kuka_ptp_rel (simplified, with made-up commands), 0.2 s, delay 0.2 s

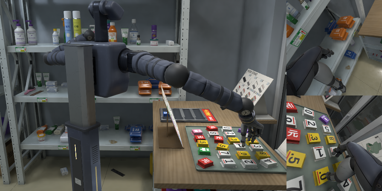R joints 92 120 -118 77 129 -37 -56, 211 -734 70, 1 0 -100, 98 -19 1, 57, tips 15 11 124, 23 82 126, 6 83 126, -10 41 66, -21 39 60. L joints 25 80 8 139 81 -94 47, 384 325 329, 0 0 -100, -100 0 0, 96, tips 15 12 123, 21 -106 124, 4 -106 125, -12 -107 122, -28 -104 102. Torso joints 730. Base. Camera -928 -967 571, 79 56 -26, 58 -81 0

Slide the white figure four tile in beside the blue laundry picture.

R: PTP_REL {A1 4.42, A2 -2.88, A3 -5.85, A4 -8.40, A5 2.28, A6 1.46, A7 2.38}
R: GRIP(56.7)
L: PTP_REL {A1 -0.08, A2 -0.05, A3 0.14, A4 0.03, A5 0.00, A6 -0.07, A7 -0.01}
